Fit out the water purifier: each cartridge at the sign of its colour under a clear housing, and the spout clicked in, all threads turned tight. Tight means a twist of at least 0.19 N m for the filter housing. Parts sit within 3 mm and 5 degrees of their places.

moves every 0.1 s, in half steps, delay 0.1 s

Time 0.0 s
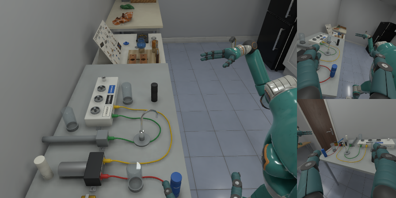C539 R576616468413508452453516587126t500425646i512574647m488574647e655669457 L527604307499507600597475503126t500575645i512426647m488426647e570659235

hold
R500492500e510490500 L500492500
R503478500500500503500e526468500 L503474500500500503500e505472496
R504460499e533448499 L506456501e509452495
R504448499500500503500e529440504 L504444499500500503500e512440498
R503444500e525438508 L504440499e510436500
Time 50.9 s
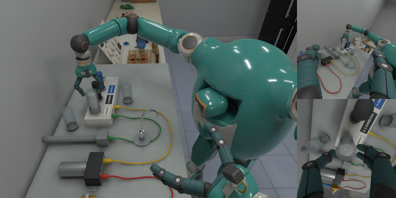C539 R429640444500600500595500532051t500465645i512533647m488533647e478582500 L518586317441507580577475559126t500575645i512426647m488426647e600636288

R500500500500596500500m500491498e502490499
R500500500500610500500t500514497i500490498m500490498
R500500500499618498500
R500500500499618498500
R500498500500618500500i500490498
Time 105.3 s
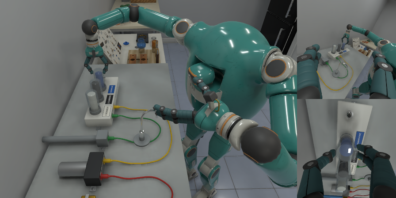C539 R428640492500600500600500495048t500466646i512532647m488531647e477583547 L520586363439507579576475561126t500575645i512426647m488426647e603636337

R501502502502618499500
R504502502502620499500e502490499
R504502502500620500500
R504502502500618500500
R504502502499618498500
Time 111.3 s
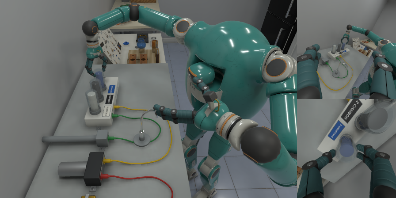C539 R428642492500600500414500449049t500465645i512532647m488532647e478581548 L520586363439507579576475560126t500575645i512426647m488426647e603636337

R503498500500618500500
R503498500499618498500
R503500500499618498500e500494500
R503500500500618500500
R503498500500618500500
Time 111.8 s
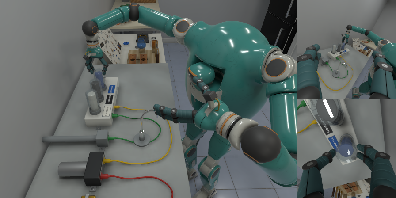C539 R428642492500600500416500554049t500466645i512532647m488532646e477581547 L519587363439507579576475561126t500575645i512426647m488426647e603637336

R500498500499614498500t500509498i500491498m500491498
R500500500499594498500t500503500i500497500m500497500
R503498500500562500500t500499500i500501500m500501500
R503498500500502500500t500498500i500503500m500502500
R502500499500442500500t500497500i500503500m500504500
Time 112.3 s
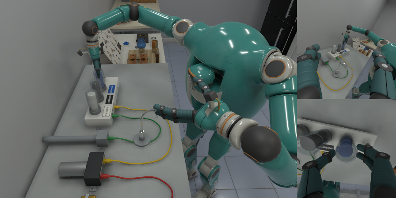C539 R428642492500600500479500598052t500464646i512533647m488533647e477581547 L520586363439507579576475561126t500575645i512426647m488426647e603636336

R500500500500404500500t500496500i500504500m500504500
R500500500500388500500t500498500m500504500e502494499
R500500500500384500500t500499500i500503500m500503500
R499498498500382500500
R501510502502382499500
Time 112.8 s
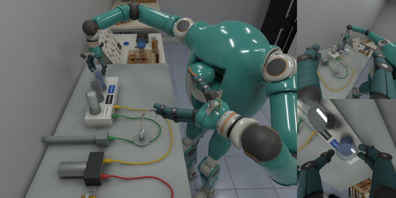C539 R429641492500600500408500540059t500461645i512537647m488537647e477581547 L520586363439507579576476561126t500575645i512426647m488426647e604635337

R497498500498382501500
R500498500498382501500
R501500502501382502500
R500498500501382502500
R499500498500382500500
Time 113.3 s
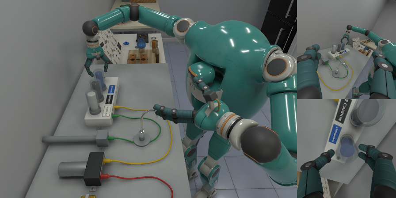C539 R428642492500600500424500436060t500461645i512538647m488538647e478582548 L520586363439507579576475560126t500575645i512426647m488426647e604635337

R500500500500382500500e499496498
R500500500500382500500
R500500500500382500500
R500498500500382500500
R500500500501382502500
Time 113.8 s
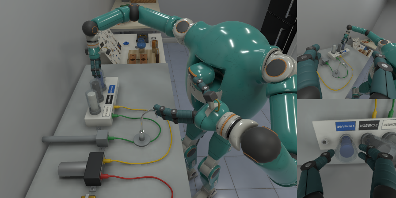C539 R428642492501600500524500403060t500461645i512538647m488538647e477582547 L520586363439507579576475561126t500575645i512426647m488426647e603636337

R500500500501382502500
R500500500500382500500
R500500500500382500500
R500500500500382500500e500498500
R500500500500386500500t500504500i500496500m500496500
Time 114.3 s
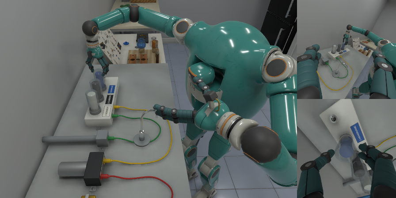C539 R428642492500600500598500478060t500461645i512538647m488538647e477583548 L520586363439507579576475561126t500575645i512426647m488426647e603636337

R500500500500406500500t500505500i500495500m500495500
R500498500500432500500t500505500i500495500m500495500
R500500500500462500500t500499500i500495500m500495500
Rt500499500i500495500m500495500
Ri500495500m500495500
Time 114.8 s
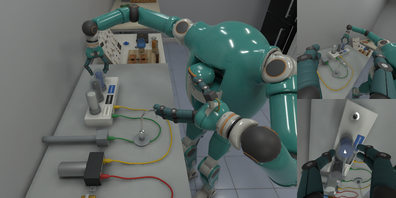C539 R428642492501600500591499542052t500463646i512533647m488533647e477583547 L520586363439507579576475561126t500575645i512426647m488426647e603636337

Rt500506499i500497499m500497499
R500500500500506500500t500512498i500494498m500495498
R500500500500536500500t500515497i500491498m500492498
R500500500500572500500
R500500500500598500500t500514497i500490498m500490498
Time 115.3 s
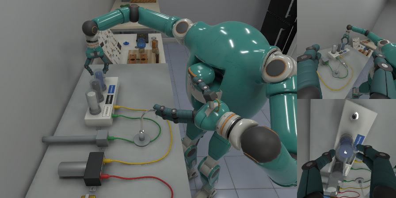C539 R428642492501600500597499524049t500465645i512531646m488531646e477583548 L520586363439507579576475561126t500575645i512426647m488426647e603636337

R500500500500612500500e502490499
R500500500500616500500
R501500502500618500500
R501500502500618500500
R501500502500618500500
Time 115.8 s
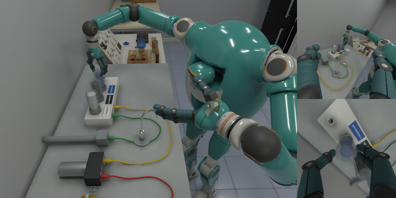C539 R428642492500600500568500427048t500465645i512531646m488531646e477582547 L520586363439507579576475560126t500575645i512426647m488426647e603635337

R501500502499618498500
R501500502499618498500
R501500502502618499500
R503500500502618499500
R503500500500618500500
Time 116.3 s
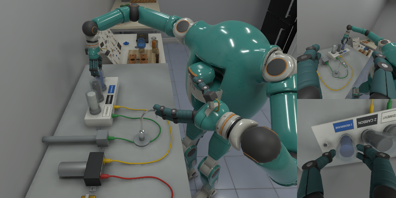C539 R428642492500600501455501411048t500466645i512531646m488531646e477582547 L520586363439507579576475561126t500575645i512426647m488426647e603635337

R503500500500618500500e501492502
R503500500499618498500
R503500500499618498500
R503498500500618500500
R503500500500618500500
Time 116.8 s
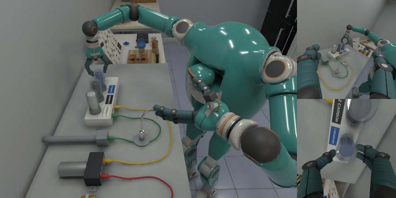C539 R428642492500600500401500490048t500466645i512531646m488531646e477581547 L520586363439507579576475561126t500575645i512426647m488426647e603636336

R503500500500618500500
R503500500499618498500
R503500500499618498500
R503500500500614500500t500509499i500492499m500492499e502490499
R502500499500594500500t500503500i500497500m500497500
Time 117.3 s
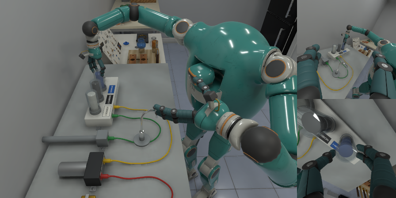C539 R428642492500600500446500584048t500466645i512531646m488531646e477581547 L520586363439507579576475561126t500575645i512426647m488426647e603636337

R502500499499562498500t500499500i500501500m500501500
R503500500499500498500t500498500i500502500m500502500
R502500499500442500500t500497500i500504500m500504500
R500500500501404502500t500496500i500504500m500505500
R500500500500388500500
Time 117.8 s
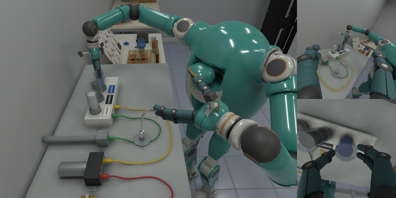C539 R428642492500600500452500587055t500463645i512535647m488534647e478581547 L520586363439507579576475560126t500575645i512426647m488426647e603636337

R500500500500384500500t500499500i500503500m500503500
R500500500500382500500m500502500
R500500500500382500500
R500500500500382500500
R500500500500382500500
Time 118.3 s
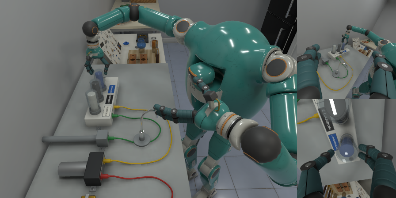C539 R429642492501600500400501496060t500461645i512538647m488538646e477582547 L520586363439507579576475561126t500575645i512426647m488426647e603636337

R500500500500382500500e500498500
R500500500500382500500t500499500
R500498500500382500500
R498498501500384500500
R500502500500382500500
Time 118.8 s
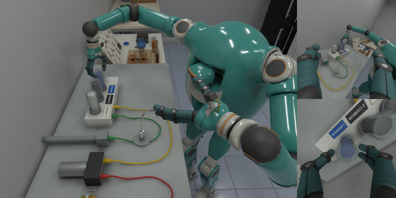C539 R429642492501600500459501409060t500460645i512538647m488538646e477582547 L520586363439507579576475561126t500575645i512426647m488426647e603636337

R500500500498382501500
R500500500500382500500e503492500
R500500500501382502500
R500498500501382502500
R500506500502382499500
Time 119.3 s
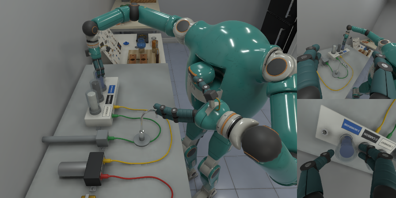C539 R428642492500600500564500423061t500460645i512538647m488538646e477582547 L520586363439507579576475561126t500575645i512426647m488426647e604635337

R499500498500382500500
R500500500500382500500
R500500500500386500500t500504500i500496500m500496500
R500500500500406500500t500511500i500495500m500495500
R500500500500432500500i500495500
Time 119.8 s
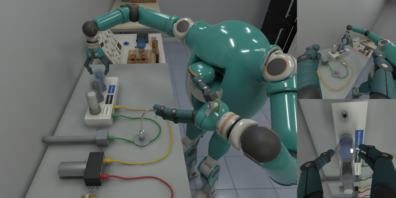C539 R428642492501600501598499520058t500462645i512537647m488537646e477583547 L520586363439507579576475560126t500575645i512426647m488426647e604635337

R500500500500464500500t500499500i500495500m500495500
R503500500500488500500t500498500i500495500m500495500
Rt500501500i500499500m500500501
Rt500509499i500498500m500499500
R500500500500506500500t500515497i500496499m500496499
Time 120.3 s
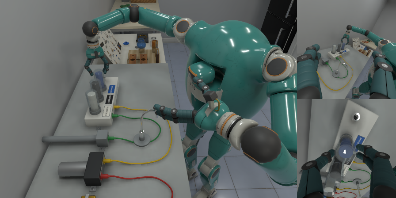C539 R428642492500600500591500542052t500463646i512532647m488532647e477583548 L520586363439507579576475560126t500575645i512426647m488426647e604635337

R500500500500538500500t500517496i500492498m500491498
R502500499500576500500
R503500500499602498500i500491498m500490498
R503498500499612498500e501492502
R503498500500618500500m500491498
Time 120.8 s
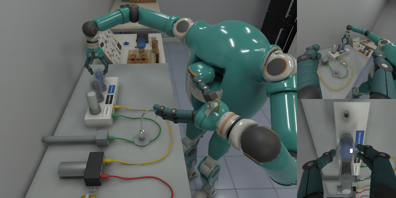C539 R428642492500600500599500484049t500466645i512531647m488532647e477583547 L520586363439507579576475561126t500575645i512426647m488426647e603635337

R503498500500618500500
R503498500500618500500
R503500500500618500500
R503500500499618498500
R503498500499618498500
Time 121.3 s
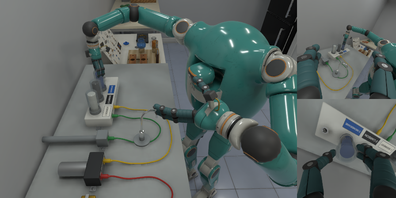C539 R428642492500600500532500405048t500466645i512531646m488532646e477583548 L520586363439507579576475561126t500575645i512426647m488426647e603636337

R503498500500618500500e500490497
R502498499500618500500
R502498499499618498500
R502500499499618498500
R502498499500618500500
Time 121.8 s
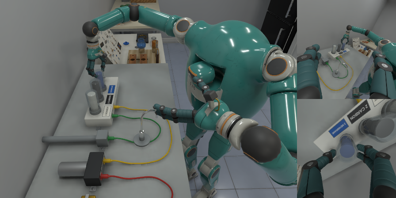C539 R428643492501600500422500437048t500467645i512532647m488533647e477582547 L520586363439507579576475560126t500575645i512426647m488426647e604635337

R502498499500616500500
R500498500500616500500
R500498500500618500500
R500500500500618500500
R500500500500616500500e500494500
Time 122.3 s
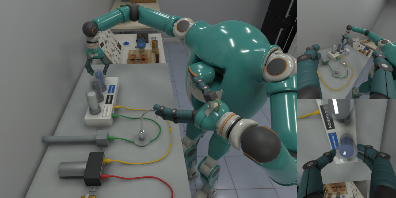C539 R428643492500600500405500531048t500467645i512532647m488533647e477582547 L520586363439507579576475561126t500575645i512426647m488426647e604635337

R501498502500610500500
R501498502500602500500
R501498502499594498500
R501498502499584498500
R501500502500574500500
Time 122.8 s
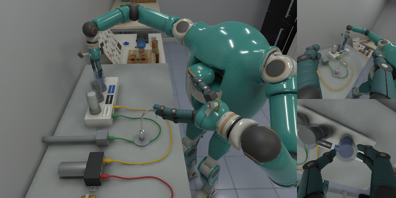C539 R429643492501600500469500595049t500467645i512533647m488532646e477581547 L520586363439507579576475561126t500575645i512426647m488426647e603636336

R496500501501564502500i500488498
R498500501500550500500
R498500501500538500500
R496500501500524500500
hold
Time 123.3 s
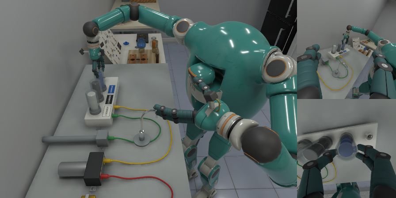C539 R429643492501600500515500599047t500467645i512533647m488530646e477581547 L520586363439507579576475561126t500575645i512426647m488426647e603636337

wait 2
R494498502t500510498i500491498m500495499
Rt500503500i500497500m500498500
R494496502t500499500i500501500m500501500
R494492502t500498500i500502500m500502500
R496474501t500498500i500503500m500503500
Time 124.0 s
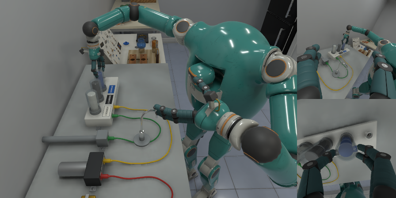C539 R429642492501600500517500599052t500464646i512534647m488532646e477581547 L520586363439507579576475560126t500575645i512426647m488426647e603636337

R503454495498496501500t500501500i500495500m500500501
R527440470490478500500t500501500i500495500m500500501
R549436444480460498500
R562442428473448499500i500499500m500499500e508476504
R569454417470442501500t500506499i500496499m500495499
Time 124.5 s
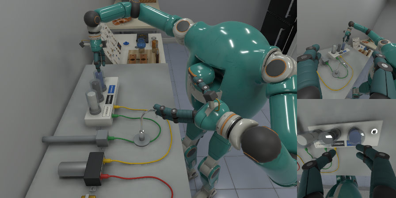C539 R438627481502599487491513599050t500464646i512531647m488533647e479576548 L520586363439507579576475560126t500575645i512426647m488426647e603636337

R574466413468440506500t500503500i500496500
R575480412466436510500t500505500m500495500
R575498412462436513500t500501500i500499500m500499500
R573520416462436516500t500506499i500496499m500496499
R570542419461438522500t500503500i500499500m500499500
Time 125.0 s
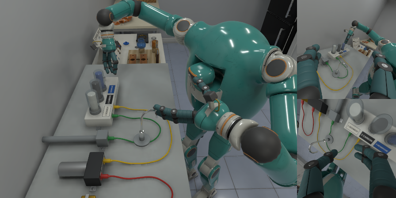C539 R458624456508591460436536568040t500470645i512527646m488527646e480576549 L520586363439507579576475560126t500575645i512426647m488426647e603636337

R567560421459440526500t500504500i500497500m500497500
R562576428460444528500t500500501i500502501m500501501
R557586434462448529500
R556590436461452532500i500502500m500501500e483568486
R554590437461456535500e485578482
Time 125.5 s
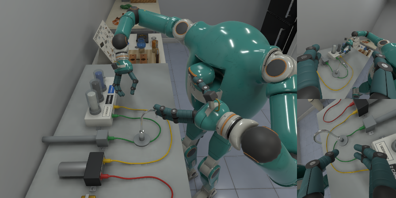C539 R474644436513575435405528513038t500472646i512527647m488527647e476590547 L520586363439507579576475561126t500575645i512426647m488426647e603636337

R552584441463462533500
R545572447469468531500
R533556462476476525500
R521538475483486517500
R511520488492494509500
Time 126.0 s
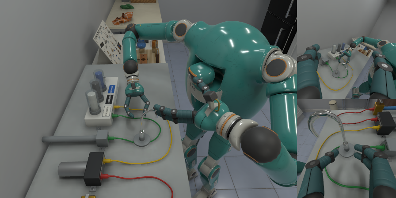C539 R485661423515559421402502482038t500472646i512527647m488527647e475610542 L520586363439507579576475561126t500575645i512426647m488426647e603636337

R505508496497498503500
hold
R500502500
hold
hold
R501512489
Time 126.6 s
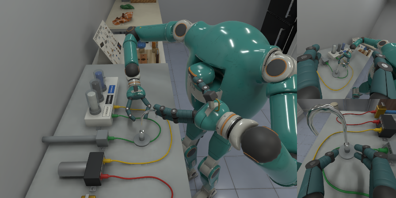C539 R485662422515558420402500481038t500472646i512527647m488527647e475611541 L520586363439507579576475561126t500575645i512426647m488426647e603636337

R504526476t500501500
R507534468t500507498i500495499m500495499
R508534465t500502500i500498500m500498500
R506530466t500509498i500493499m500493499
R504522473t500502501i500497501m500497501
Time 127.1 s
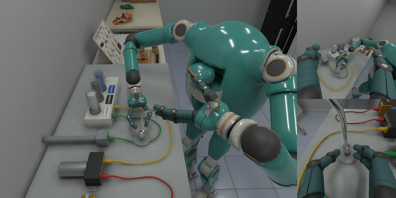C539 R487671414515558420402500481030t500476645i512524646m488524646e474622534 L520586363439507579576475561126t500575645i512426647m488426647e603636337

R503516479t500504500i500496500m500496500
R503512485t500503501i500496501m500496501
R503508487t500504500i500495500m500495500
R501506492t500504500i500495500m500495500
Rt500505500i500494500m500495500
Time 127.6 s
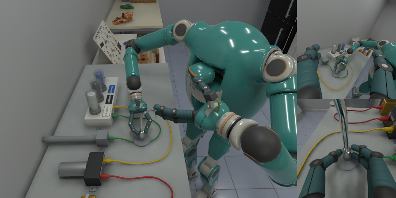C539 R488674410515559420402500481019t500482645i512518647m488518647e475626530 L520586363439507579576475561126t500575645i512426647m488426647e603636337

Rt500499500i500495500m500499500
Rt500505498i500496498m500496498
Rt500515493i500489495m500488495
Rt500525488i500483492m500482492
Rt500526487i500481492m500481492
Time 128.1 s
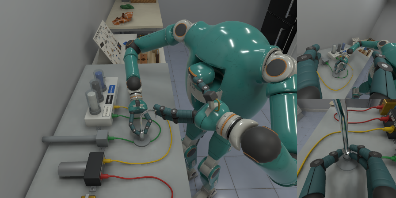C539 R488674410515559420402500481015t500484645i512515646m488516646e475627530 L520586363439507579576475561126t500575645i512426647m488426647e603636337

R500498500m500481492
R500482500t500524488i500481492
R500466503m500480492
R504458517
R509462539
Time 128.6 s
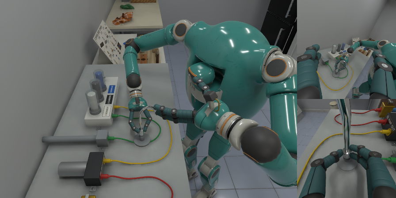C539 R488668412515559420402500481014t500484645i512515646m488516646e474623532 L520586363439507579576475560126t500575645i512426647m488426647e603636337

R516474573500504500500e513448569
R522484601502506499500e528434591
R525488615502506499500e540418599
R522490617500506500500
R515490615499506498500
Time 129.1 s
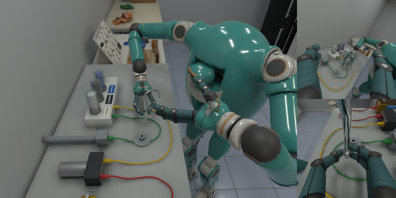C539 R493663438511559420401500487014t500485645i512515646m488516646e483603555 L520586363439507579576475560126t500575645i512426647m488426647e603636337

R507492609500504497500
R498494577502504499500e519384510
R493496542e509430495 Le500502500
R495498525e505460493 Le500502500
R495494522500500500500e508472501
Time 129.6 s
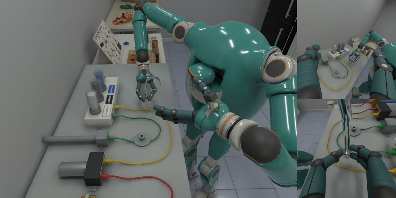C539 R493661457508559420400500490014t500485645i512515646m488516646e489577559 L520586363439507579576475561126t500575645i512426647m488426647e603636336

R496498524e511478504
R496498524502502499500
R496500524
R496498524
R495500525
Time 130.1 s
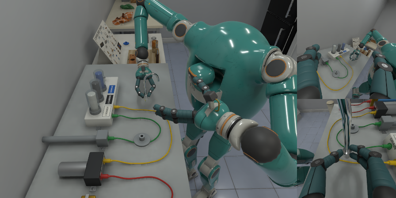C539 R492660463508560420400501491014t500485645i512515646m488516646e493571561 L520586363439507579576475560126t500575645i512426647m488426647e603636337

R488496541500502500500
R472492575500506500500e541452512
R456490601500506497500e549444512
R449488607500506497500
R446490607502506499500
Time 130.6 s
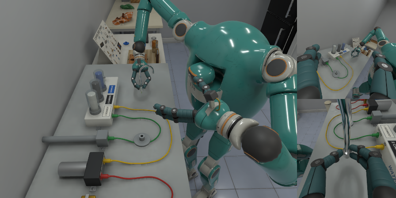C539 R481658488504560420400502496014t500485645i512515646m488516646e502559562 L520587363439507579576475560126t500575645i512426647m488426647e603636337

R442488602500506500500
R441488601500506500500
R436488602500508500500
R431488596499508498500
R420490582499508498500
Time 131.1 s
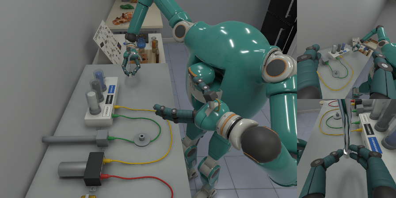C539 R466654513500560420400502502014t500485645i512515646m488516646e504556562 L520586363439507579576475561126t500575645i512426647m488426647e603636337

R405492561502508499500
R392492535502508499500
R390494508500508500500
R396496485500508500500
R413498473500506500500
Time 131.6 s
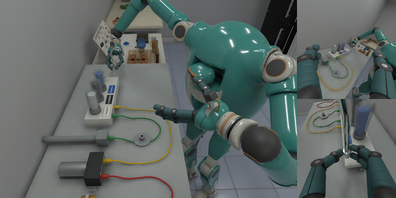C539 R438652520495559420400504509014t500485645i512515646m488516646e496567562 L520586363439507579576475561126t500575645i512426647m488426647e603636337

R439500473500504500500
R462500479500504500500
R481500490
R495498497500502503500
hold
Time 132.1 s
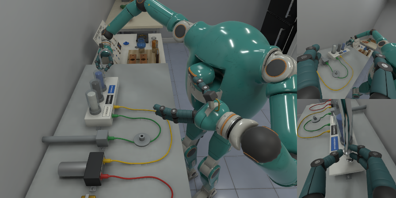C539 R428652516493559420401503511014t500485645i512515646m488516646e492573561 L520586363439507579576475561126t500575645i512426647m488426647e603636337

R500500500
hold
hold
R498504501503504503500
R496510501504508507500
R494510502504508507500
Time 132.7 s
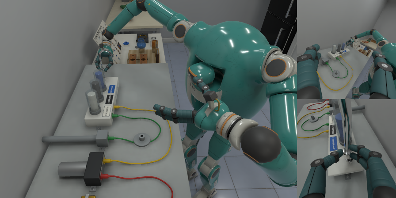C539 R428653516488560421401500515014t500485645i512515646m488516646e493572561 L520586363439507579576475561126t500575645i512426647m488426647e603636337

R497512503504506505500
R498514501503504503500
R499518498
R499518498
R500516500
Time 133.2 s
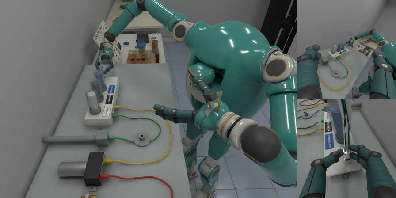C539 R427657516484561422402497518014t500485645i512515646m488516646e492573561 L520586363439507579576475561126t500575645i512426647m488426647e603636337

R500512500
R500508500
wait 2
R500500500
hold
R500502500t500527485i500477489m500477489
R500508500t500531482i500474487m500474487
